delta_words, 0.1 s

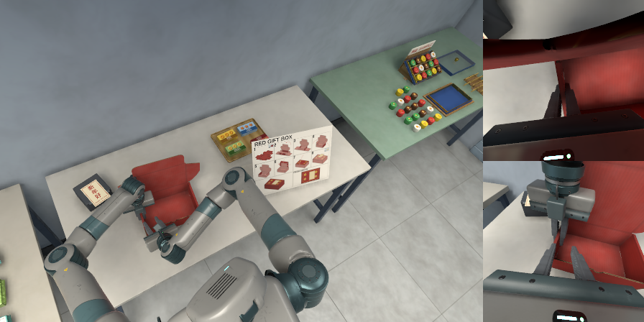R -215 1351 565, -46 59 66, 84 3 55, 39. L -270 1408 617, 1 100 0, 92 -1 40, 10. Base. Camera 1438, 10 83 56, 99 -12 0

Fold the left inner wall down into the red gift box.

R down 19 away 4 tipright 2 open 1 L right 1 down 9 away 1 tipnear 1 close 1 B500500500
